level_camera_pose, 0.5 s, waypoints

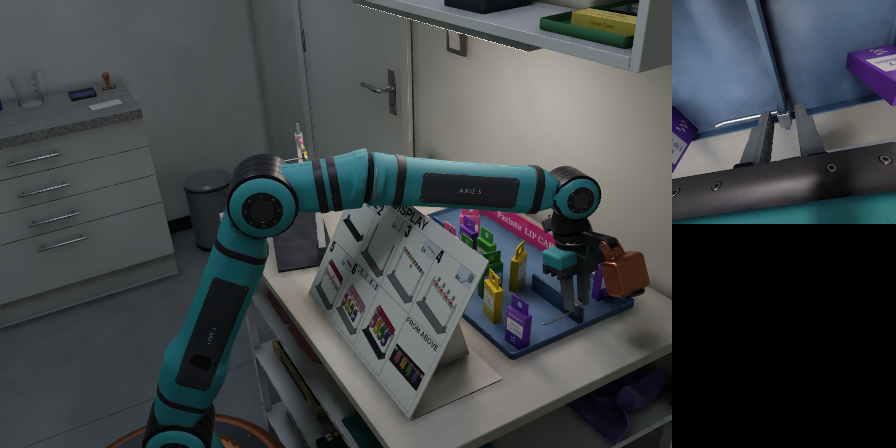R 403 759 985, 11 98 -14, 90 -3 44, 25. Base. Camera 809, -4 49 87, 100 8 0
R601690496511598486590497544025 B500500500

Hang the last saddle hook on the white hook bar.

R601690496511598486590496544000
